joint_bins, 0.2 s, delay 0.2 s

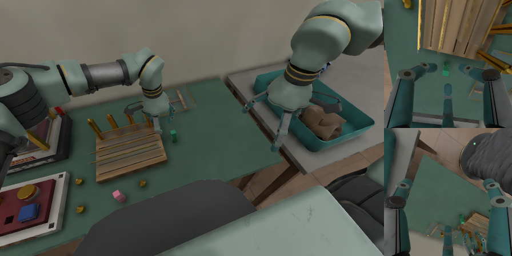R joints -21 112 28 138 -101 93 118, 299 -341 274, 0 0 -100, 0 100 0, 142, tips 0 -82 147, 71 41 147, -71 41 147. L joints 92 2 -102 77 -114 94 88, 513 -52 149, 0 1 -100, 73 68 0, 50, tips 0 33 147, 28 -16 147, -29 -16 146. Torso joints 406. Base. Camera 94 -28 635, 58 -21 -79, -34 -94 0

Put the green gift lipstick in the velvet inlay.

128 128 128 128 128 128 128 255 128 128 128 128 128 128 128 128 128 126 123 127 121 127 128 129 90 128 128 128 128 128 128 128 128 128 128 128 128 128
